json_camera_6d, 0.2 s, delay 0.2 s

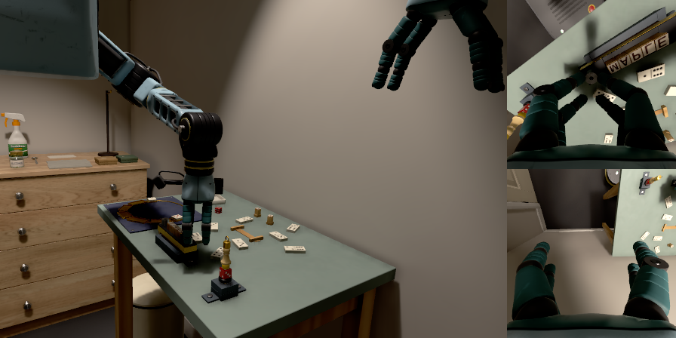R 230 -114 447, -6 98 20, -58 -20 79, 112, tips 19 -66 131, 19 66 131, -19 66 131, -19 -66 131. L -117 138 723, -6 98 20, -10 -20 97, 15, tips 19 15 131, 19 -16 131, -19 -14 131, -19 14 130. Base. Camera 343, 6 -98 -20
{"right": {"position": [0.230, -0.114, 0.447], "rotation": [-0.809, 0.064, -0.585, -0.584, -0.196, 0.787], "gripper": 0.112, "thumb": [0.019, -0.066, 0.131], "index": [0.019, 0.066, 0.131], "middle": [-0.019, 0.066, 0.131], "ring": [-0.019, -0.066, 0.131]}, "left": {"position": [-0.117, 0.138, 0.723], "rotation": [-0.993, -0.040, -0.107, -0.097, -0.201, 0.975], "gripper": 0.015, "thumb": [0.019, 0.015, 0.131], "index": [0.019, -0.016, 0.131], "middle": [-0.019, -0.014, 0.131], "ring": [-0.019, 0.014, 0.130]}, "base": [0.000, 0.000, 0.000]}

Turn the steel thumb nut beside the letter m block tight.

{"right": {"position": [0.231, -0.114, 0.447], "rotation": [-0.809, 0.063, -0.585, -0.584, -0.196, 0.787], "gripper": 0.112, "thumb": [0.019, -0.066, 0.131], "index": [0.019, 0.066, 0.131], "middle": [-0.019, 0.066, 0.131], "ring": [-0.019, -0.066, 0.131]}, "left": {"position": [-0.117, 0.139, 0.717], "rotation": [-0.972, -0.103, 0.210, 0.226, -0.177, 0.958], "gripper": 0.000, "thumb": [0.019, 0.001, 0.125], "index": [0.019, 0.006, 0.121], "middle": [-0.019, 0.005, 0.121], "ring": [-0.019, -0.005, 0.121]}, "base": [0.000, 0.000, 0.000]}
